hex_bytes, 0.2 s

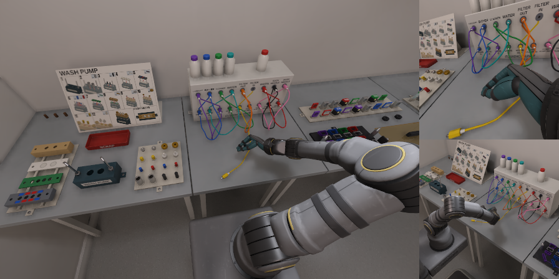R 124 586 427, -79 60 -13, -10 9 99, 0, tips 12 35 105, 14 44 106, 5 37 60. Base. Head -10 51. Camera 675, 0 78 63, 100 0 0

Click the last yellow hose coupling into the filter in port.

7E27BF83F8757F57A6F5D7FC75C8127F189F8137FD801818800800800800800
